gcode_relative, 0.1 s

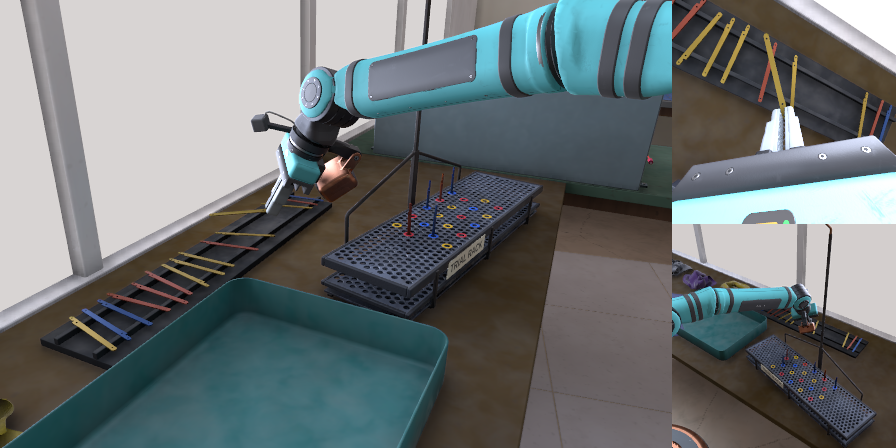R 893 58 92, 41 23 -88, 82 -51 25, 5. Base. Camera 189 600 438, 65 -65 -39, -70 -72 2

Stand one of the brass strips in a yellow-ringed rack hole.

G91 G1 X-14.3 Y-13.9 Z17.4 A-5.1 B-4.9 C6.8 S6.4
